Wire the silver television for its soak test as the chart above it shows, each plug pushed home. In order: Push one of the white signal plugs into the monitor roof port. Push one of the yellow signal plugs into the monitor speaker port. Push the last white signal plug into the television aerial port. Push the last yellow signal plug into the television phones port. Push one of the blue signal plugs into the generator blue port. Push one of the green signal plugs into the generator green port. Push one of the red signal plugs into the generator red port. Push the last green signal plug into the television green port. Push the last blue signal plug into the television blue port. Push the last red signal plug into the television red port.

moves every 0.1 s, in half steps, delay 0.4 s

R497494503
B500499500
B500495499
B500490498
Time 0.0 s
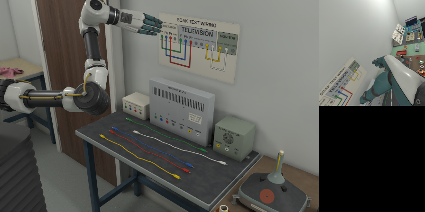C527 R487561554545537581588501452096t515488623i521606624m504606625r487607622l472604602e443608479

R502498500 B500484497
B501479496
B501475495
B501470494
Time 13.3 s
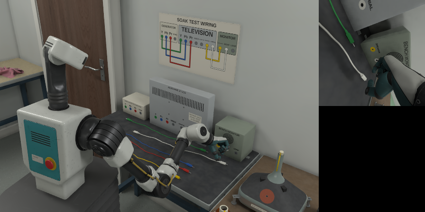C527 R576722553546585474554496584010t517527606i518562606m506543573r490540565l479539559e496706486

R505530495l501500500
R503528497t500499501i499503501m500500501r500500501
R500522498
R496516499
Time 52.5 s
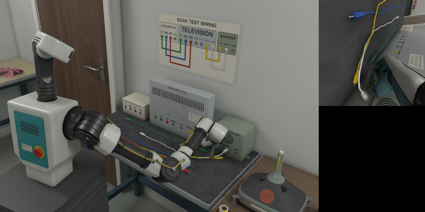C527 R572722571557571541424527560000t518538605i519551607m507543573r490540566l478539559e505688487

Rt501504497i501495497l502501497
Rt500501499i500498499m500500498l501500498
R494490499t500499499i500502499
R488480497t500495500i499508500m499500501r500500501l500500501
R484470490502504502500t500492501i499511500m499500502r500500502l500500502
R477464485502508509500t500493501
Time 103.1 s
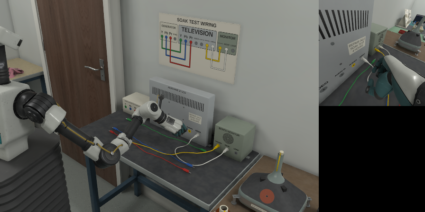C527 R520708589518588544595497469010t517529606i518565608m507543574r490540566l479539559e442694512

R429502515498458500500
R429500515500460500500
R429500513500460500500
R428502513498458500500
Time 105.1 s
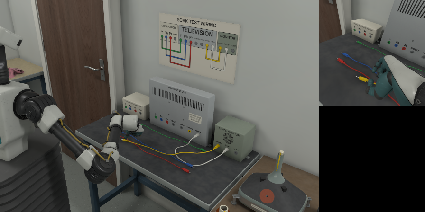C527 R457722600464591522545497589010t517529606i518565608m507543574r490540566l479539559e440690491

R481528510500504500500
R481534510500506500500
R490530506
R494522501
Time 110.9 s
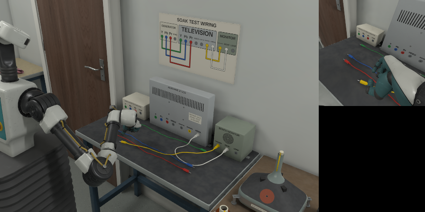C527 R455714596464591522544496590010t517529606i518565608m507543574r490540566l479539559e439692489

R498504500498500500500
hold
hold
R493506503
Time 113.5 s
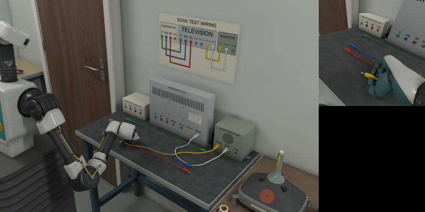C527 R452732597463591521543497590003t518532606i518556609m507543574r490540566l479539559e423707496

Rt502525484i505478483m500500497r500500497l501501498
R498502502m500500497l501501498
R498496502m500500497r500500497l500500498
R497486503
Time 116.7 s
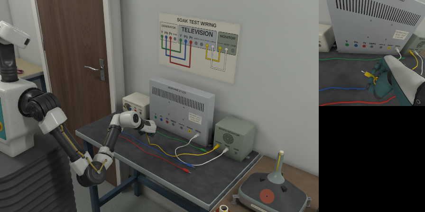C527 R485714595492591541593492535001t519534606i519555608m507545562r490543556l478542550e429705500

R555500494501540496500t501515491i503485490
R553500493501540496500t502517490i504483488
R555500494501540496500t502520488i504481486
R554500496501540496500t502522486i505479484
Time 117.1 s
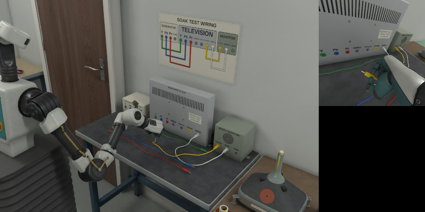C527 R499713594508590542599489505001t519535606i519555609m507545562r490543556l478542550e428708513

R554498496501540496500t502520488i504481486
R553498493501538496500t502522485i505479483
R555500494501540496500t502521486i505479484
R550504497501540496500t502519488i504481486
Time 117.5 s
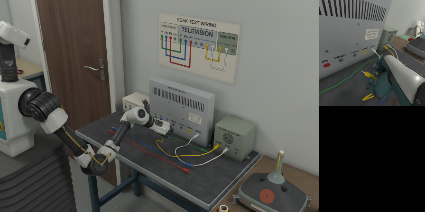C527 R511714593521590539596488476001t519535606i519555609m507545562r490543556l478542550e428708524

R545508502501538496500t501515491i503485489r499501499
R540516505501538496500t502517489i504483487
R533522507501536496500t501513492i503486490
R523520509500528498500t501512493i503487491
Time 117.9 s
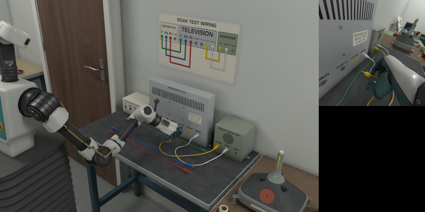C527 R523715591533589531585486450000t519535606i519555609m507545562r490543556l478542550e431704536

R513512507500520498500t501511494i503488492
R505504503
hold
R497496497500500500500
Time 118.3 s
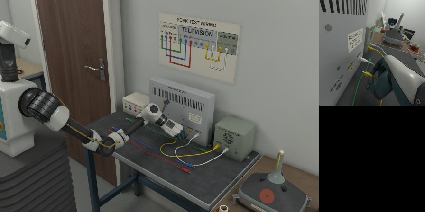C527 R531720593541588523570485431001t519535606i519555609m507545562r490544555l478542550e433699548

hold
R498494500
R503490507494492501500
R508486512485482503500
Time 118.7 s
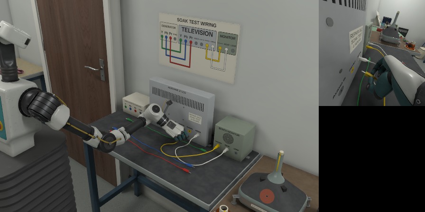C527 R532721593543588521567485427001t519535606i519555609m507545562r490544555l478542550e433697551

R509486514483478504500
R509486514485480503500
R504488509489488502500
hold
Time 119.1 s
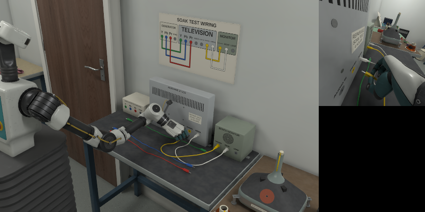C527 R533720594541589520570483430001t519535606i519555609m507545562r490544555l478542550e433697551

R496496499500498500500
hold
hold
hold
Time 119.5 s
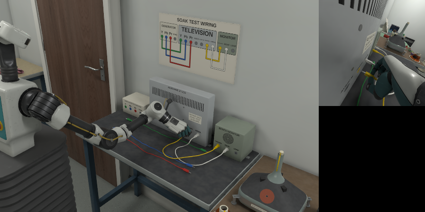C527 R534719596537592515578478441001t519535606i519555609m507545562r490544555l478542550e435694553

hold
R498496498
hold
R497494497
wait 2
R498496500
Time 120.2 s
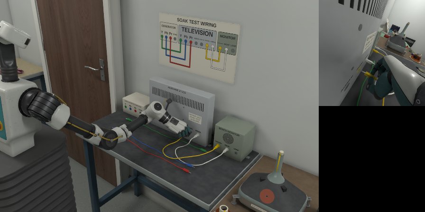C527 R534719596537592516578479441001t519535606i519555609m507545562r490544555l478542550e435695553

R502498502
R506498510
R507496514
R507494514t500511494r500499500
R506496510
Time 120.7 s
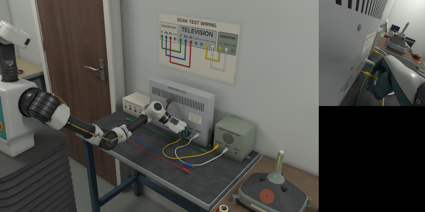C527 R534719596537592516578479441001t519535606i519555609m507545562r490544555l478542550e435694553

R503496507
Rt501512494i503487491
R499494504500500498500t501514492i503484489
R499492504503500497500t502517490i504482487
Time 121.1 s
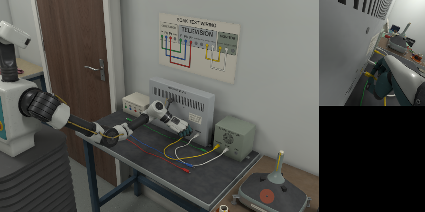C527 R536719598537592516578479441001t519535606i519555609m507545562r490544555l478542550e436692555

R497486505507498495500t502519488i504480484
R497482505508496494500t503521486i505479482
R497482505508498494500t503523484i506477479
R497484505505498495500
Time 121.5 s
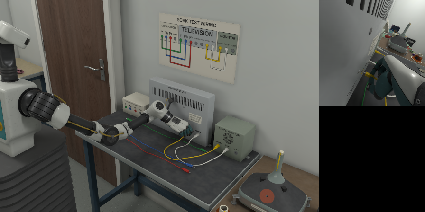C527 R537719598537591516578478441001t518535606i519555609m507545562r490543555l478542550e436692556

R499490506
Ri506477480
R499490506
hold
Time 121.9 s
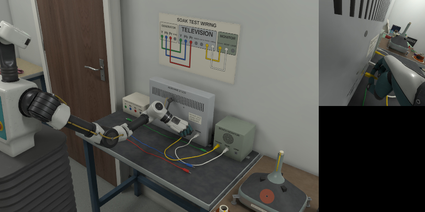C527 R537718599540590520578479441000t517535606i518555609m507545562r490543555l478542550e435693554

hold
hold
hold
hold
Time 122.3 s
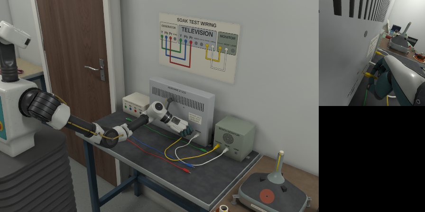C527 R537718599540589520578478441000t517535606i518555609m507545562r490543555l478542550e435693554

hold
hold
hold
Rt503522485i506476478
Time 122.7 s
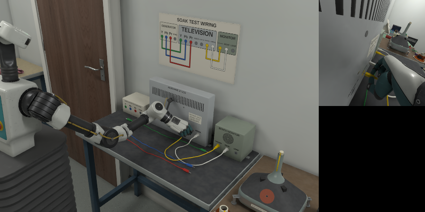C527 R537718599540589520578478441000t518535606i518556610m507545562r490543555l478542550e435693554

hold
R499488506503506497500
R499486512505514495500
R502486519498514489500
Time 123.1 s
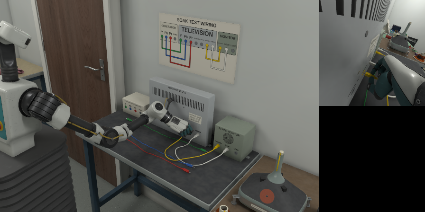C527 R537718599540589520578478441000t518536606i518556610m507545562r490543555l478542550e435693554

R504488519486506479500
R502490519480500469500
R500492516479498465500
R501492515492496480500
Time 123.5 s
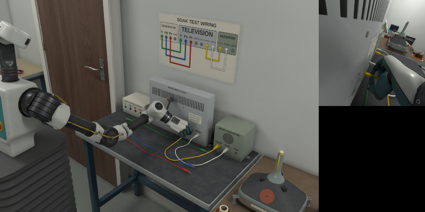C527 R537718600543588518573478436000t517536606i518556610m507545562r490543555l478542550e435691558

R501490513512496503500
R502488509526496520500
R502488509531496525500
R502488511524496520500
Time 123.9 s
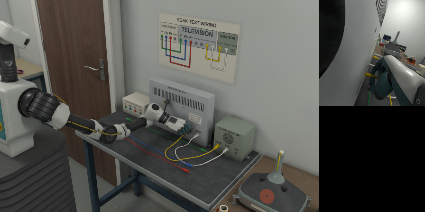C527 R538718601559580505566455439000t516536606i518556610m507545562r490543555l478542550e433691560

hold
R498490508t507523484
R494492501
R492494498
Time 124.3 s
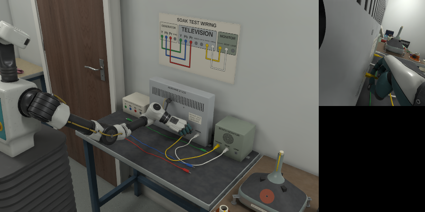C527 R538718601548586519571475435000t515535607i518556609m507545562r490543555l478542550e435691558

hold
hold
Rt504517490i504482486
Rt501505498i501494497
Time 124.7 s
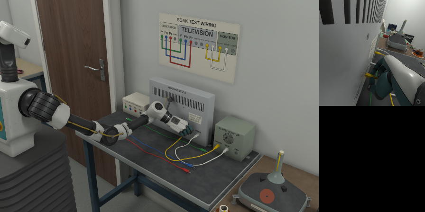C527 R538718601546586522573478435000t516535607i518555609m507545562r490543555l478542550e435692556

Rt500499500i500501500
Rt500496500i500504500
Rt500494501i500506499m500500501r500500501
Rt500492500i499510498m500499505r500499502l501498503
Rt501497499i499507498m500498507r500498506l501498506
Ri499503499m499498507r500499504l500498504
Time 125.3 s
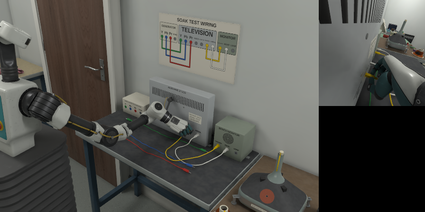C527 R538718601546586522573478435002t516535607i518557610m507545562r490543555l478542550e435692556

R497494497m499499507r500499506l500499505
R495488497r500499505l501499504
R489478495r500499505l501499504
R479466485m500501502r500500502
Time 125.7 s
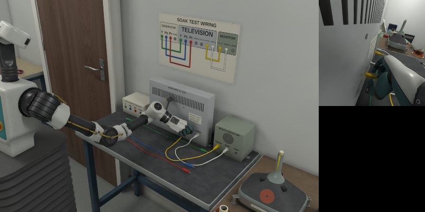C527 R538718601546586523573478435012t517528607i518566608m507544568r490541559l478540554e435693556

R469458475r500500501
R462462469500494502500
R459470470500484502500
R464482480499472504500
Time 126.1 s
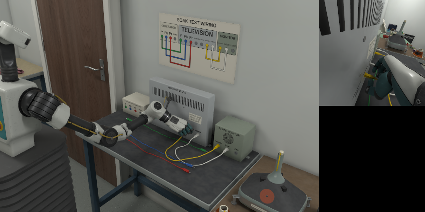C527 R536715601546586523573478435010t517529606i517565608m506543573r490540565l479539559e434694554

R468490489499464504500
R470496495497460505500
R472498496497460505500
R472498498499460504500
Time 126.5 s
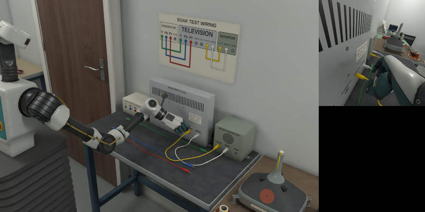C527 R529709595544586526578479441011t517529606i517565608m506544574r490540566l479539560e432701544

R472498498499460504500
R472498498499460506500
R472496496497460505500
R472496496497460505500
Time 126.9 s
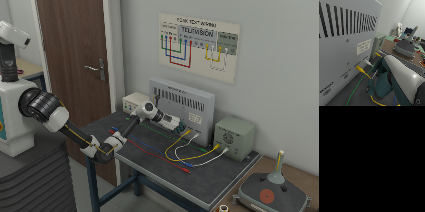C527 R523709594532588535592481465011t517529606i517565608m506544574r490540566l479539560e432704532

R472496498499460506500
R472498498499458506500
R472498498499458506500
R472498498499460506500
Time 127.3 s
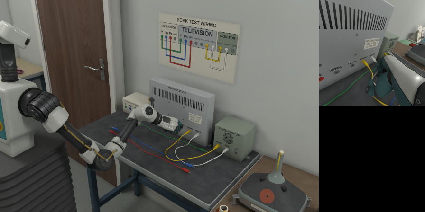C527 R518709594519589540598484490011t517529606i517565608m506544574r490540566l479539560e435704522

R472498498499460506500
R472496498499460504500
R474496498499460504500
R474498498499460506500
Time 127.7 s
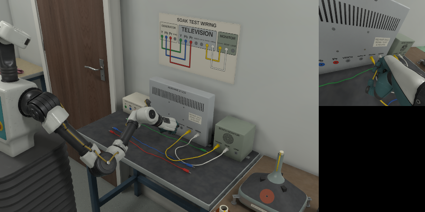C527 R512710594503591542597488519011t517529606i517565608m506544574r490540566l479539560e440699508

R474498498499460506500
R472498498497460505500
R474496498497462505500
R480496500499470504500
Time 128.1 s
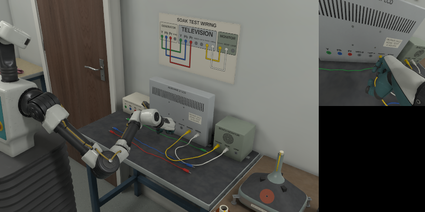C527 R505710593487591539586491550011t517529606i517565608m506544574r490540566l479539560e446688496

R485496501500480502500
R490498498
R494496499
hold
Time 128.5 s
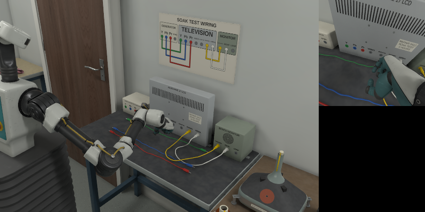C527 R500710593474591532572496570011t517529606i517565608m506544574r490540566l479539560e449684495

hold
B500501500
B500507500
B500518500
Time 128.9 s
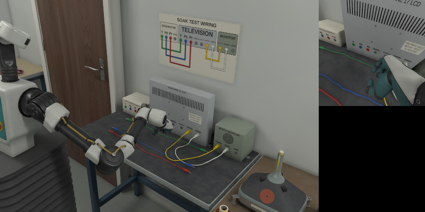C527 R498710592471591530565496576011t517529606i517565608m506544574r490540566l479539560e450682494

R493494503500500500500 B500532500
B500544500
B501553501
R496496501 B501560501
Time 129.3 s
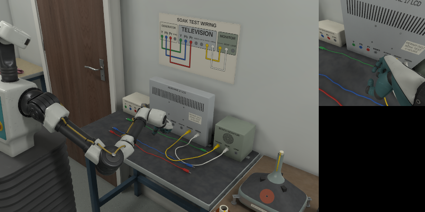C527 R497711593470591530565496576011t517529606i517565608m506544574r490540566l479539560e449682495

B501564501
B500567500
B500565500
B500563500
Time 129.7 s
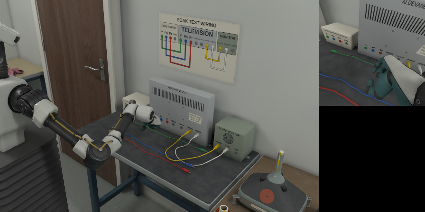C527 R477710606470591530565496576011t517529606i517565608m506544574r490540566l479539560e430683508

B501557501
B501548500
B500539500
B500527500
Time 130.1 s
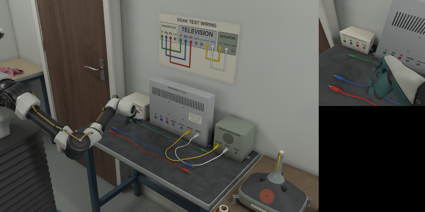C527 R454710621470591530565496576011t517529606i517565608m506544574r490540566l479539560e406682523

B500515500
hold
hold
hold
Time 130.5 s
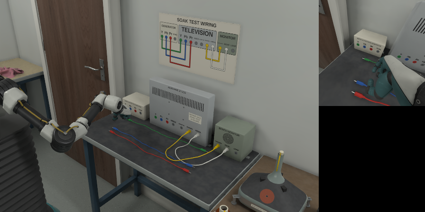C527 R440710631470591530565497576011t517529606i517565608m506544574r490540566l479539560e392682532

hold
hold
hold
hold
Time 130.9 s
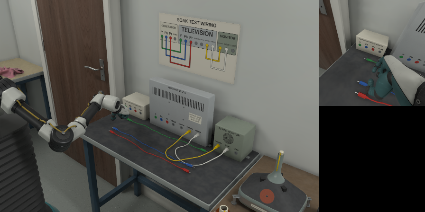C527 R440711631470591530565497576011t517529606i517565608m506544574r490540566l479539560e391682533

hold
R498508498
R498520498
R498538498
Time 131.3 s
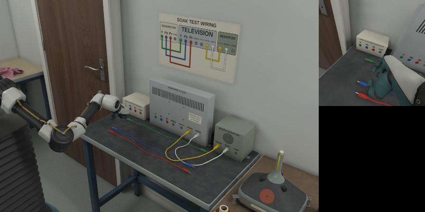C527 R439710631470591530565496576011t517529606i517565608m506544574r490540566l479539560e391682533

R498548498
R499544496
R499530496
R498514498
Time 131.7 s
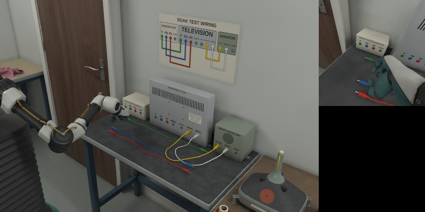C527 R439715631470591530565497576011t517529606i517565608m506544574r490540566l479539560e389685534

hold
hold
hold
hold
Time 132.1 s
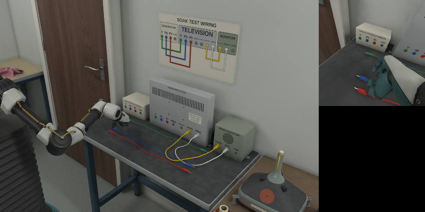C527 R439723630470591530565497576011t517529606i517565608m506544574r490540566l479539560e387688535

R488502508
R478508518
R467514528502498500500
R462516532
R462520531
R468522524
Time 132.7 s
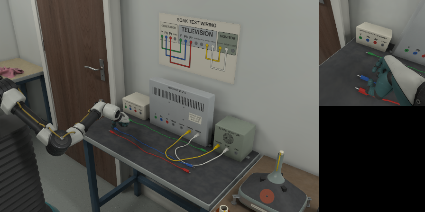C527 R437724632470591530565497576011t517529606i517565608m506544574r490540566l479539560e385691536

R479522514
R489522504
R496514499
R500504498
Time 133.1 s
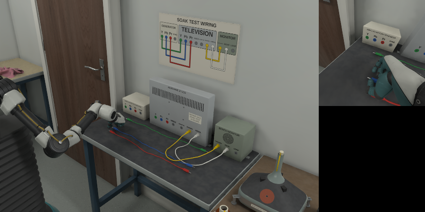C527 R431728638470590530565496576011t517529606i517565608m506544574r490540566l479539560e381697541

R506500493
R513500487r500500501
R521500480t500501500
R524498477
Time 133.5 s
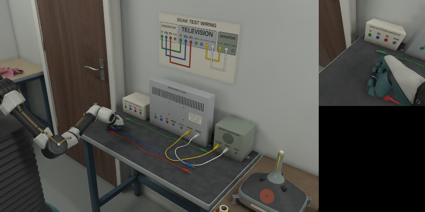C527 R429732639470590530565496576011t517529606i517565608m506544574r490540565l479539560e378700543

R521498478
R516498483t500500501m500500501
R510500490t499500501
R503502495
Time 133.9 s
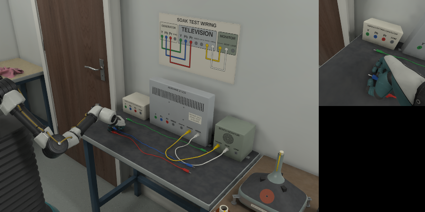C527 R433732636470590530565496576010t518529606i517565608m506544574r490540566l479539560e380697541

hold
Rt497499500
Rt496499501
hold
